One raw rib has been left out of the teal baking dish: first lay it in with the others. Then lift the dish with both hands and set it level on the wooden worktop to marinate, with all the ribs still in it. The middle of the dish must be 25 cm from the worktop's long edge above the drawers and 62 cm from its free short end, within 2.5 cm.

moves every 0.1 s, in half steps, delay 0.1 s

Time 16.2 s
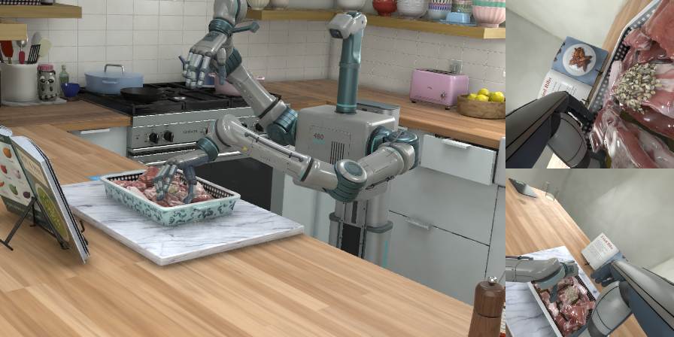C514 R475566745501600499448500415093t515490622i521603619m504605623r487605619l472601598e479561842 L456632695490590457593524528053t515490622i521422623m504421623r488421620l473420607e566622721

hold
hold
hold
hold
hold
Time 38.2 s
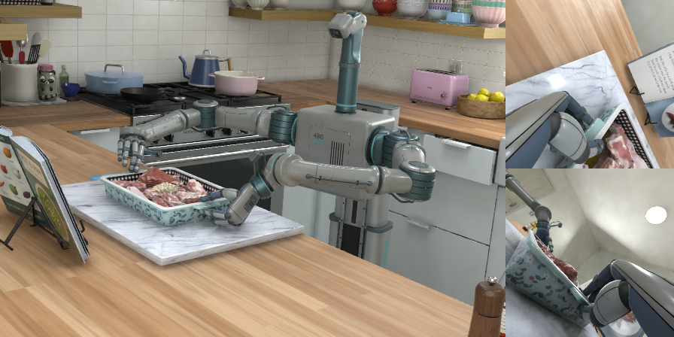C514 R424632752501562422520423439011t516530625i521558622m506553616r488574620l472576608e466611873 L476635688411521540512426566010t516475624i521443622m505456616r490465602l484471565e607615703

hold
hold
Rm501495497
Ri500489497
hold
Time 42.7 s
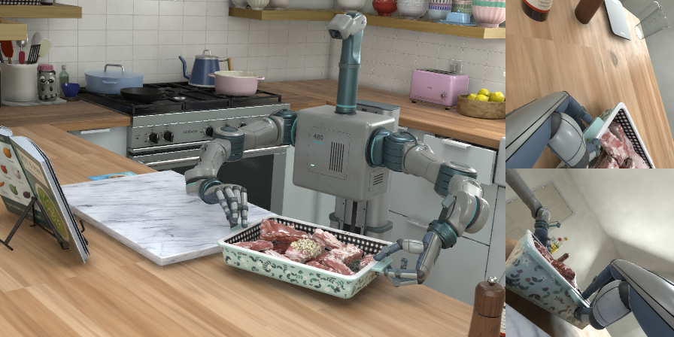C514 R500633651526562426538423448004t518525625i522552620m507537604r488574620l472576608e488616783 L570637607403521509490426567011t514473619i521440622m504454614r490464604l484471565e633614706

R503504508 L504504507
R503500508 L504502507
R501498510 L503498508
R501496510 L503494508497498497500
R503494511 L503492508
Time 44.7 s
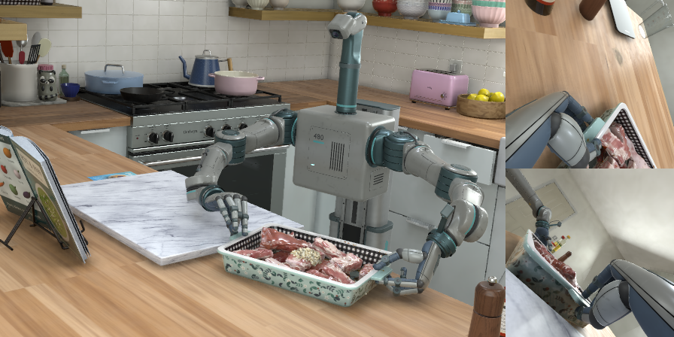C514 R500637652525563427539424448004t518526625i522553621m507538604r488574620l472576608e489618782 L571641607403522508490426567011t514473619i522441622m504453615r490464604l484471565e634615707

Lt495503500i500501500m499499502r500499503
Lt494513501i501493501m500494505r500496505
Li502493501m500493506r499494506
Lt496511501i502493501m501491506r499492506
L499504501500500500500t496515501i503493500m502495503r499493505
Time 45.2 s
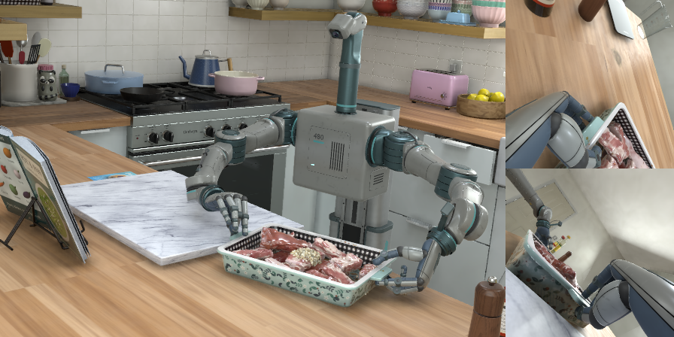C514 R500637652525563427539424448004t518527625i522553621m507538604r488574620l472576608e489618782 L571640607403522508490427567031t509485621i523431624m504446620r489458610l484471565e634615707

Li503493500m501500499r499498501
Lt498508501i502493500m500504497r500503497
L501502501t499505500i498503499m499504498r501505496
Lt499505500i496508499
Lt499506499i496509499m500501501
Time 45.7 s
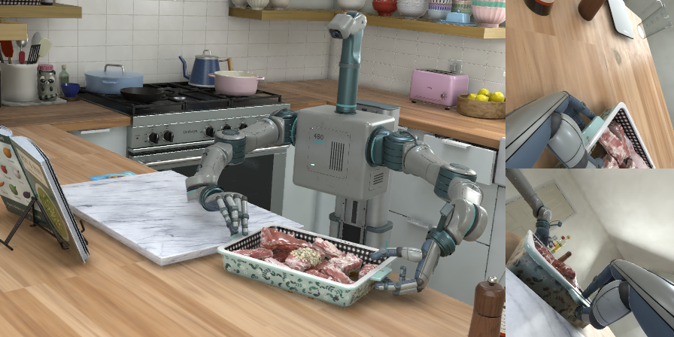C514 R500637652525563427539424448004t518527625i522553621m507538604r488574620l472576608e489618782 L570641607403521508490427567045t505498622i523429623m504448619r490458609l484471565e633615707

hold
Li499502500
Lt500501500
Lt500501500
hold
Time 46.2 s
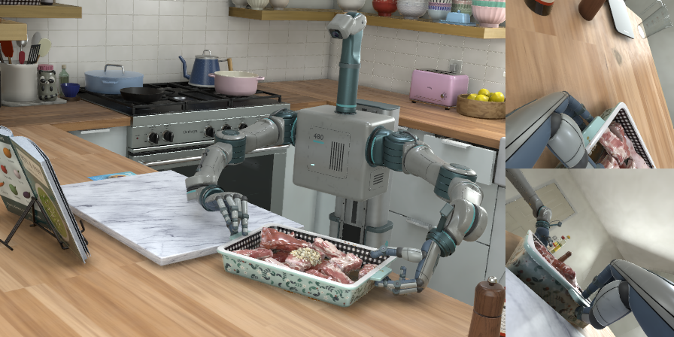C514 R500637652525563427539424448004t518527625i522553621m507538604r488574620l472576608e489618782 L570641607403521508490427567047t505503621i521434623m504448620r490459609l484471565e633615707

hold
L501500501
hold
hold
L500500500
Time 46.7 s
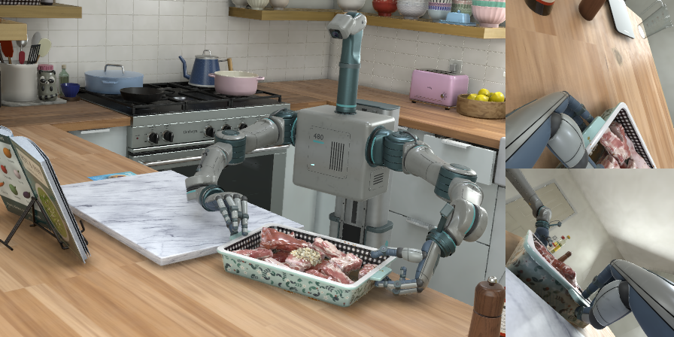C514 R500637652525563427539424448004t518526625i522553621m507538604r488574620l472576608e489618782 L570641607403521508490427567047t505503621i521434623m504448620r490459609l484471565e634616707

hold
hold
hold
hold
hold
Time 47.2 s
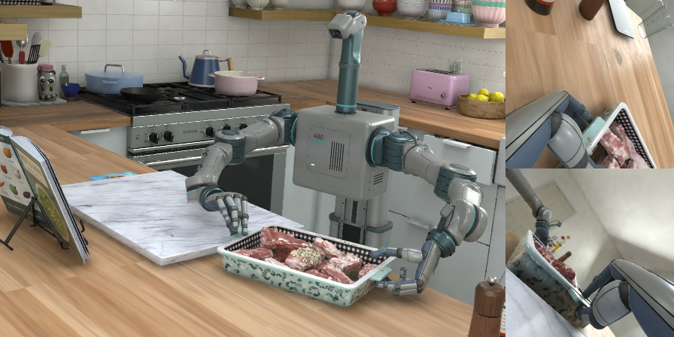C514 R500637652525563427539424448004t518526625i522553621m507538604r488574620l472576608e489618782 L570641607403521508490427567047t505503621i521434623m504448620r490459609l484471565e633616707

R501504499500500500500t500515497i500497499m500499500 L504498501
Rt500502500i500499500m500499500 L510498499500498500500
Rt500498500i500502501m500502501r500502500l500502500 L517498494500496500500
Rt500497499i500504501m499504501r500504500l500504499 L521500493500494500500
R500504500t500495498i500511502m498508504r500508500l500508498 L528500497500490500500
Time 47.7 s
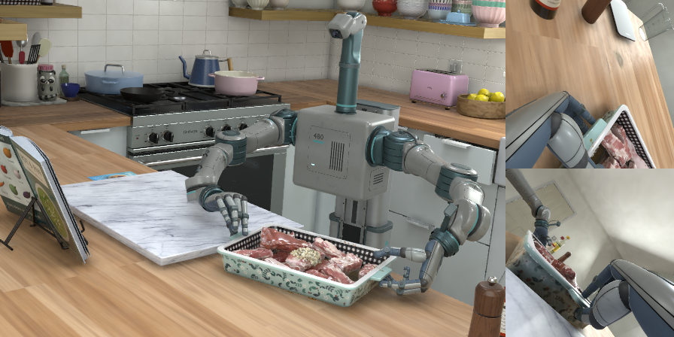C514 R500637652525563426539424448008t518524626i522555621m507538604r487575620l472577607e489618782 L573641607403521507488427567047t505503621i521434623m504448620r490459609l484471565e634615707

Rt498494497i500517502m496519512r500509500l500509498 L535498504500484500500
R499500501500500500500t498498498i500517501m497522514r500504500l500504499 L538496516500478500500
R499498504t498502499i499510500m499521513r500498500l500498500 L538496530500474500500
R496498510t499504499i499502499m500514507r500493500l500493501 L538494544500470500500
R493498516i499498500m501509504r500491500l500494501 L537494554500466500500
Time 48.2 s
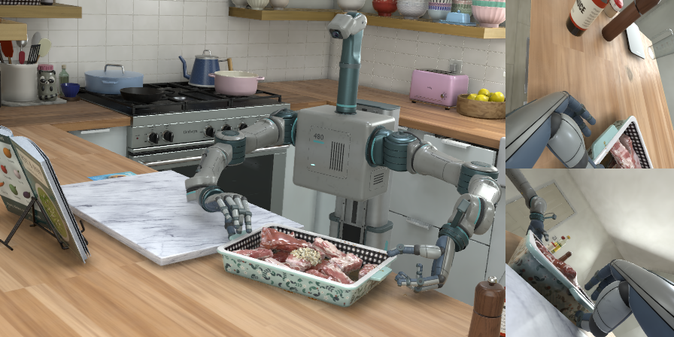C514 R500637652525563427539424448033t516521623i521574623m503564620r487581620l472582606e489618782 L582640610403522488475427564047t505503621i521434623m504448620r490459609l484471565e650615714

R491496523500502500500r500492500l500495501 L530496561501464501500
R494496531500504500500 L522498562501464501500
R504494541500508500500m500501501l500496501 L517500565501464501500e548482557
R517494548500512500500 L513498567501464501500e538480550
R537496554500520500500 L504498566501464501500e528480540
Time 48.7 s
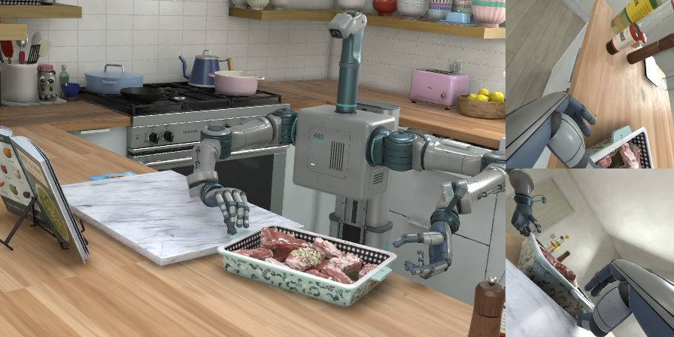C514 R500636662520563425536424446033t516523622i521572623m504571623r487572620l472575608e475617795 L591640627415522453454427550047t505503621i521434623m504448620r490459609l484471565e671609733

R552498558500526500500 L496502566501464501500
R562498557500528500500 L483502565501464501500
R568500551500530500500 L472504562501464501500
R569500536500532500500 L459504555500466500500
R569502521500534500500 L449504548500468500500
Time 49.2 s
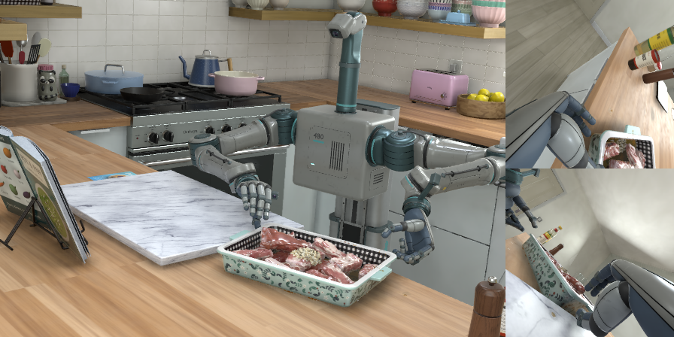C514 R515636677500563422520424438033t516523622i521572623m504571623r487572620l472574608e470629805 L586640644434521428440427533047t505503621i521434623m504448620r490459609l484471565e672608735

R564504502501534499500 L442504541501472501500
R557506486501534499500e545518444 L439506532501476501500
R542508475501530501500e550512442 L442506518500482500500
R528508469501522501500e547508451 L452506506500488500500
R516504468500514500500e535502465 L465502493500492500500
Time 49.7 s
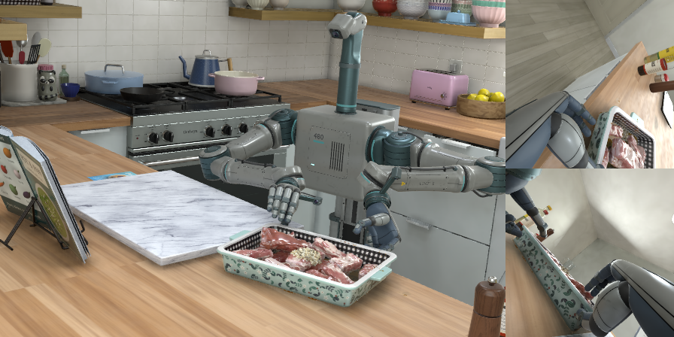C514 R528637673479563425502424435033t516523622i521572623m504571623r487572620l472574608e481633793 L572641650449521416435427521047t505503621i521434623m504448620r490459609l484471565e659614721

R504504470500508500500 L479502484
R499502470500504500500 L486500477
R494504472 L492500475
R492504472t499503500 L494500475
R487506467t499508500 L494502472
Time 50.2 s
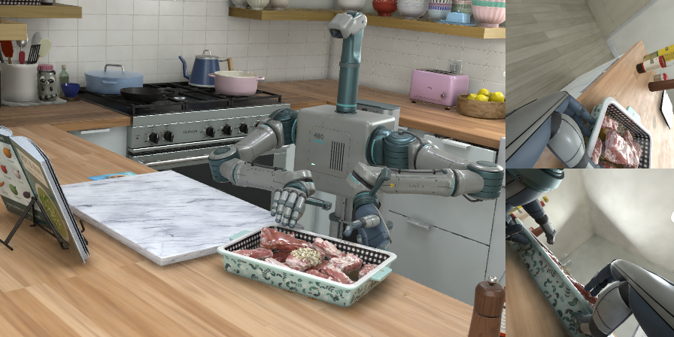C514 R528637667476563427500424435040t516516623i521572623m504571623r487572620l472574608e487632787 L569641646451521415435427520047t505503621i521434623m504449620r490459609l484471565e654615717

R486506466t499511499 L494502469m500500501
R489504469t499512499 L493504470m500499502
R493502473t500511498 L494502475m500500501
R493500473t500511498 L494500475m500499501
R493500473t501511498e516504490 L494500475m500498500
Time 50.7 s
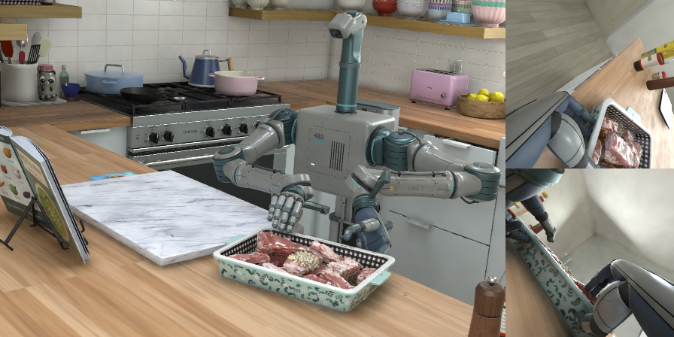C514 R526638660476564427499424435036t514520623i521572623m504571623r487572620l472574608e490631784 L568641639451521416435427520047t505503621i521434623m504449621r490459609l484471565e651616715

R492500472t501512498 L493502473
R492500472t501512498 L494502472m499497500
R493500473t501512497 L494502475
R493500473 L494502475m500501500
R493500473t501511497 L494500475i501499500
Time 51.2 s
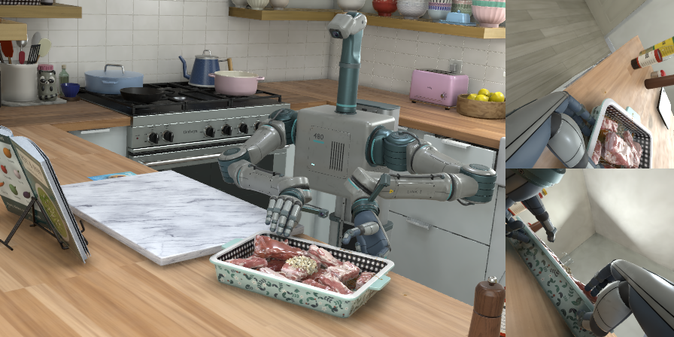C514 R525638653476563427500424435032t515524622i521572623m504571623r487572620l472574608e495631781 L566641632451521415435427520048t505503621i521434623m504446621r490459609l484471565e648617713

R492500472t501510497 L494500475i501498501e484510493
R493500473 L494500475
R493500476 L496502476
R493498479 L496502479500500500500
R494498483 L496502484i500498500m500501500
